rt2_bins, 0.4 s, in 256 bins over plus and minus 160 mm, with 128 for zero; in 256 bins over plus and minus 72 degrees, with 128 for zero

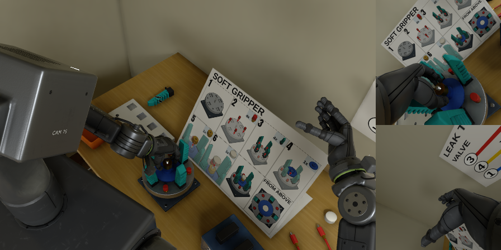R 515 -230 443, 17 97 17, 98 -15 -15, 81, tips 13 -10 103, 18 89 104, 3 90 105, -11 90 102, -24 88 86. L 418 78 115, 0 0 -100, -95 31 0, 33, tips 13 -16 104, 20 -62 106, 5 -62 105, -9 -34 55, -18 -34 49. Base. Camera -19 -284 998, 52 35 -78, 56 -83 0

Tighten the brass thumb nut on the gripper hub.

0 128 128 128 128 128 128 0 128 128 128 128 128 128 128 128 128 128 128 128 128 128 128 128 128 128 128 128 118 191 128 123 128 128 135 128 128 133 128 128 128 128 128 128 129 128 128 128
